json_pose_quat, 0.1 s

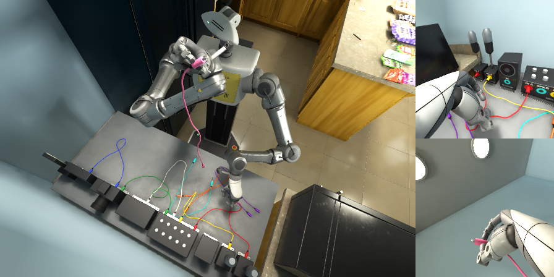R 536 58 921, 79 51 33, 22 -74 63, 0, tips 18 39 122, 22 62 123, 7 49 68, -11 47 60. L 600 241 163, 26 -27 -93, -71 -71 0, 10, tips 17 -32 122, 18 -70 123, 7 -47 80, -11 -43 71. Base. Camera 850 196 1229, -45 -14 -88, -36 93 4
{"right": {"position": [0.536, 0.058, 0.921], "rotation": [0.065, 0.458, 0.352, 0.814], "gripper": 0.000, "thumb": [0.018, 0.039, 0.122], "index": [0.022, 0.062, 0.123], "middle": [0.007, 0.049, 0.068], "ring": [-0.011, 0.047, 0.060]}, "left": {"position": [0.600, 0.241, 0.163], "rotation": [0.074, 0.907, -0.375, 0.177], "gripper": 0.010, "thumb": [0.017, -0.032, 0.122], "index": [0.018, -0.070, 0.123], "middle": [0.007, -0.047, 0.080], "ring": [-0.011, -0.043, 0.071]}, "base": [0.000, 0.000, 0.000]}

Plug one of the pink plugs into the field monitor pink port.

{"right": {"position": [0.536, 0.057, 0.921], "thumb": [0.020, 0.058, 0.113], "index": [0.022, 0.045, 0.114], "middle": [0.007, 0.049, 0.067], "ring": [-0.011, 0.048, 0.059]}, "left": {"thumb": [0.017, -0.033, 0.122], "ring": [-0.011, -0.043, 0.070]}, "base": [-0.001, -0.004, -0.006]}
